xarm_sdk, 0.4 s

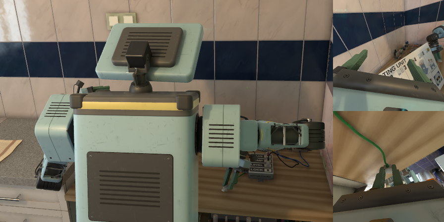R 332 -256 42, -38 30 -88, -64 -77 1, 19. L 506 252 346, 56 -83 -7, -78 -49 -40, 110. Base. Camera -1038 -292 956, 90 18 -39, 17 -98 -6
right.set_servo_cartesian([332.4, -255.6, 41.9, 179.3, 28.9, -40.0])
right.set_gripper_position(149)
left.set_servo_cartesian([506.2, 252.2, 346.3, -99.9, -66.0, -136.9])
left.set_gripper_position(850)
base.move(0.0, 0.0, 0.0)

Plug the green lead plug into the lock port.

right.set_servo_cartesian([346.9, -270.0, 62.1, 174.3, 17.1, -47.6])
right.set_gripper_position(2)
left.set_servo_cartesian([506.2, 252.3, 346.4, -99.9, -66.0, -136.9])
base.move(0.1, -0.1, 0.0)
